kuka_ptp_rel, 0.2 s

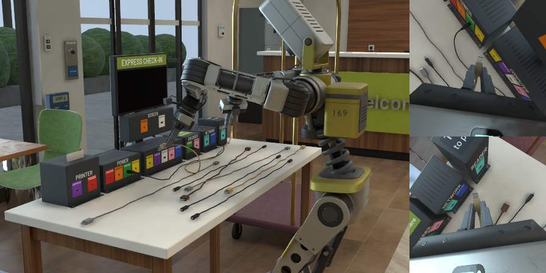R joints 94 59 -98 105 61 -86 93, 509 -344 127, 36 -35 -86, -69 -72 0, 14. L joints 107 23 -115 96 -104 81 -68, 529 146 129, 39 32 -86, 63 -78 0, 14. Torso joints 389. Base. Camera -418 1743 523, 44 -88 -20, -89 -45 0

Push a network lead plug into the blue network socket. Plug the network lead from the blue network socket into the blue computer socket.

R: PTP_REL {A1 -0.33, A2 2.51, A3 0.30, A4 1.22, A5 -0.25, A6 4.12, A7 -7.54}
R: GRIP(0.3)
L: PTP_REL {A1 -1.54, A2 -4.97, A3 1.30, A4 -1.51, A5 -1.17, A6 -1.95, A7 -2.34}
L: GRIP(0.0)
